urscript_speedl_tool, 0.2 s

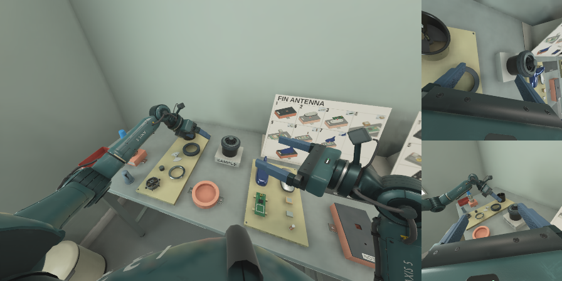R 160 254 255, -68 19 70, 71 -1 70, 110. L -55 411 515, 63 73 27, 71 -40 -57, 110. Base. Camera 519, 0 65 76, 100 0 0

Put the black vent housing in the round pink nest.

speedl(in_tool([0.000, 0.000, 0.000, 0.00, 0.00, 0.00]), a=5) # right
rq_move(0) # right
speedl(in_tool([0.047, -0.120, 0.016, 0.65, -0.22, -0.02]), a=5) # left
rq_move(0) # left
set_base([0.000, 0.000, 0.00])
